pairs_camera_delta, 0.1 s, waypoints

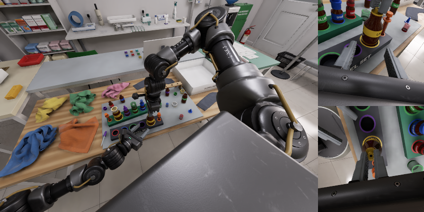R -52 43 616, -16 67 73, -34 -73 59, 12. L -94 130 614, 49 -44 76, 86 40 -33, 57. Base. Head -36 51. Camera 636, 0 -63 -78

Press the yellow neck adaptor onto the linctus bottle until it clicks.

R: position x=+0 y=+8 z=+9 rotation rx=+0.0 ry=+0.3 rz=+0.0 grip=-12 | L: position x=-1 y=+0 z=+0 rotation rx=-0.1 ry=+0.4 rz=-0.2 | base forward=+0 left=+0 turn_left=+0.0 | head pan=+0.8 tilt=+0.1
